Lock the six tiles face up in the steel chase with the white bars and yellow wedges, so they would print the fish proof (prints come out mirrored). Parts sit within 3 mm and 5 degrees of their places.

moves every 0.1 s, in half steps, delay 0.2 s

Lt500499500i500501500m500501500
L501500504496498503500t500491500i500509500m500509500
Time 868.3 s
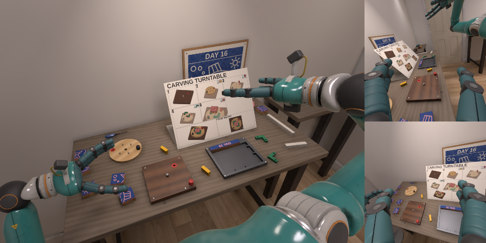C536 R540562373439530573579517559126t500425646i512574647m488574647e628596343 L448607347589507546542527414126t500575645i512426647m488426647e411662279

L503502510491498507500t500488500i500512500m500512500
L507506517482494513500t500489500i500511500m500511500
L507508523473490520500t500492500i500510500m500510500
L506510529462484530500t500494500i500504500m500504500
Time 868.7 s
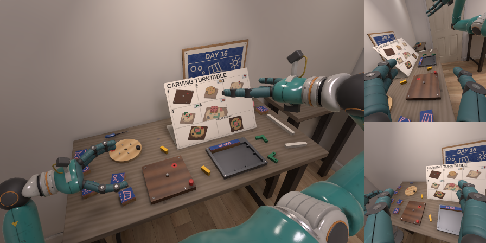C536 R540562373439530573579517559126t500425646i512574647m488574647e628596343 L448607349588512546542525413112t500565646i512436647m488436647e409661279

L503516536455478537500t500495500i500504500m500504500
L493520535451468539500t500502500i500503500m500503500e455416541
L484522531451460539500t500489502i500514501m500514501e461412538
L474524526455454535500t500499500i500501500m500501500e452406519
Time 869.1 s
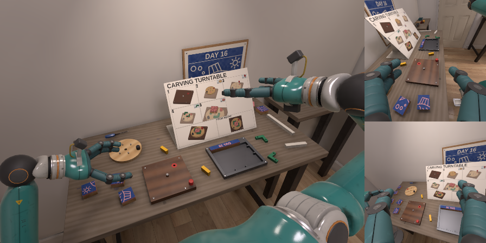C536 R540562373439530573579517559126t500425646i512574647m488574647e628596343 L449611355575546549550509414097t500557646i512443647m488443647e400648285

L461530522458448530500t500486500i500510500m500510500e448406502
L448536518463442524500t500503498i500495499m500495499e454420491
L441540513470436515500e463436483
L433546510475432508500e475464481
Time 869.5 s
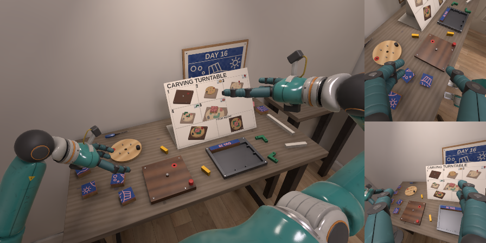C536 R540562373439530573579517559126t500425646i512574647m488574647e628596343 L441618361541577548577499436081t500549647i512452647m488452647e390629290

L428548508478430501500e478474477
L426550509482426499500t500501500e480478477
L424550507486426500500
L432552506488430502500
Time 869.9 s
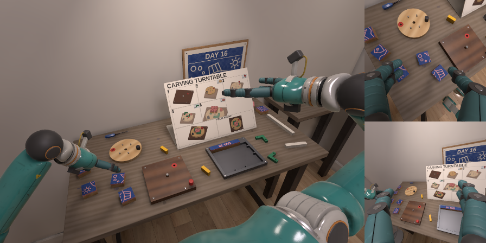C536 R540562373439530573579517559126t500425646i512574647m488574647e628596343 L426628363513588546598494483093t500556645i512446647m488446647e383619286

L442550504490438503500e493490495
L456544504495450505500e493486497
L466534503497464507500e500498502
L480524503499478506500
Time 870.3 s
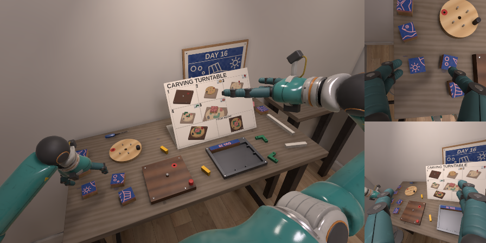C536 R540562373439531573579517559126t500425646i512574647m488574647e628596343 L411639364490591539595496532094t500556645i512446647m488446647e381617283

L492518501499488504500
L498510500
hold
L500502500
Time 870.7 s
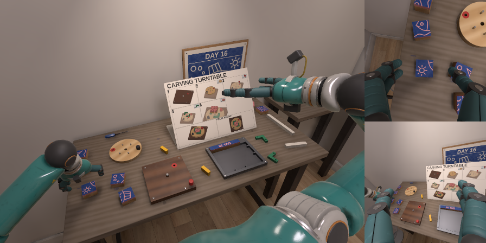C536 R540562373439530573579517559126t500425646i512574647m488574647e628596343 L407644364481591536589500546094t500556645i512446647m488446647e382617284

hold
Lt500498500i500501500m500501500
L500508500t500490500i500509500m500509500
L500524498t500487500i500512500m500512500
L500536498i500512500m500512500
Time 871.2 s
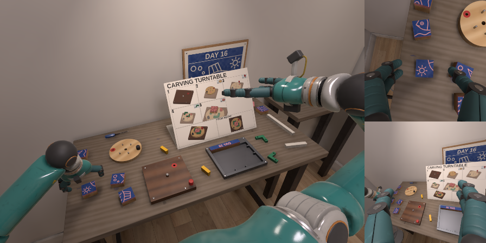C536 R540562373439530573579517559126t500425646i512574647m488574647e628596343 L407645364481591536589500546092t500555645i512446647m488446647e382618284

L500538498i500512500m500512500
L500534500t500497500i500512500m500512500
L500530500t500495500i500511500m500511500
L500522500t500491500i500505500m500505500
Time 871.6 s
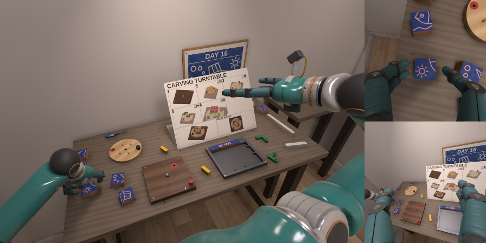C536 R540562373439530573579517559126t500425646i512574647m488574647e628596343 L407652364481591536589500546065t500543645i512461647m488461647e382621282

L500516500t500499500i500501500m500501500
L500508500t500490499i500508499m500508499
Lt500496500i500502500m500502500
L500500500t500495500
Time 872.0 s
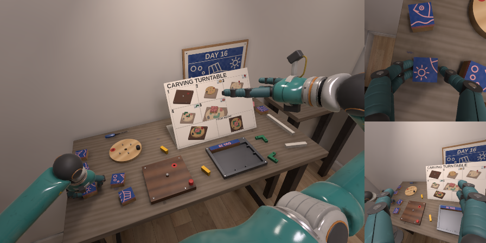C536 R540562373439530573579517559126t500425646i512574647m488574647e628596343 L407657364481591536589500546053t500538645i512468647m488468647e382623281

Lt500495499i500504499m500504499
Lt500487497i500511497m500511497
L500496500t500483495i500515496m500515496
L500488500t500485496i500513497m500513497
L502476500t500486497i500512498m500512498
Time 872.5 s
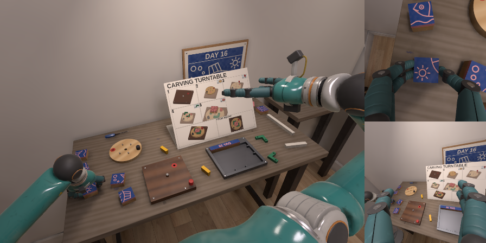C536 R540562373439530573579517559126t500425646i512574647m488574647e628596343 L407657364481591536589500546043t500532645i512472646m488472646e382623281

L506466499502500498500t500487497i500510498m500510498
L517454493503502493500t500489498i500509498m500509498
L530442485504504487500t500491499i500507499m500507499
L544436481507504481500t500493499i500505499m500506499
